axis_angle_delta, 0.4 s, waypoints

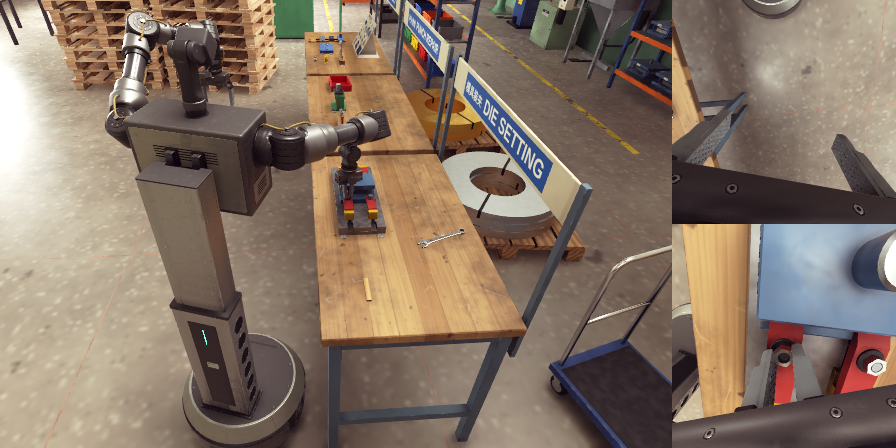R 547 -346 104, 0 0 -100, 62 -78 0, 18. L 590 230 446, 0 0 -100, 0 100 0, 110. Base. Camera -960 -649 1163, 76 18 -62, 24 -97 1

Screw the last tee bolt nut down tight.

right position: 0.0 0.0 0.0; rotation: -0.01 0.00 -1.00 56.1; gripper: 1.0
left position: 0.0 0.0 0.0
base: 0.0 0.0 0.0
